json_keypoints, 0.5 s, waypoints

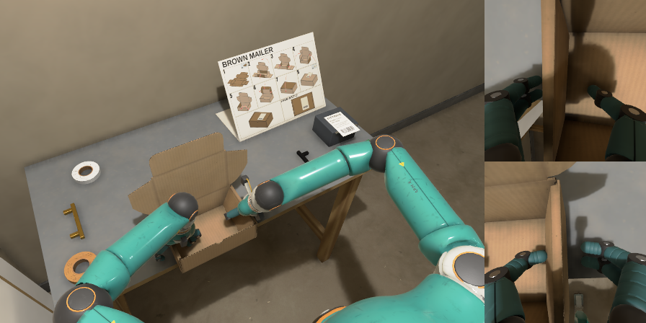R 583 -43 29, 49 4 -87, -1 -100 -5, 46, tips 0 -34 131, 12 29 130, -12 29 130. L 568 184 24, 18 14 -97, -1 -99 -14, 69, tips 0 43 143, 12 -43 145, -12 -43 145. Base. Camera 45 276 930, 58 -34 -74, -50 -87 1
{"right": {"points": [523.9, -47.2, 133.7, 583.5, -9.9, 31.0, 582.9, -75.7, 27.9], "thumb": [0.0, -33.7, 131.1], "index": [11.5, 29.0, 130.5], "middle": [-11.5, 29.4, 130.3]}, "left": {"points": [545.9, 167.7, 140.7, 566.9, 140.4, 17.5, 568.2, 228.1, 30.2], "thumb": [0.0, 42.9, 143.1], "index": [11.5, -42.9, 145.0], "middle": [-11.5, -42.7, 145.0]}, "base": [0.0, 0.0, 0.000]}

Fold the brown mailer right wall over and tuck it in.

{"right": {"points": [505.2, -44.7, 125.0, 552.6, -9.1, 16.9, 552.1, -66.0, 13.0], "thumb": [0.0, -34.2, 130.6], "index": [11.5, 19.6, 130.4], "middle": [-11.5, 20.1, 130.3]}, "left": {"points": [546.0, 165.1, 128.0, 566.2, 136.7, 3.0, 567.3, 234.1, 20.1], "thumb": [0.0, 52.9, 143.9], "index": [11.5, -42.4, 145.0], "middle": [-11.5, -42.8, 144.9]}}
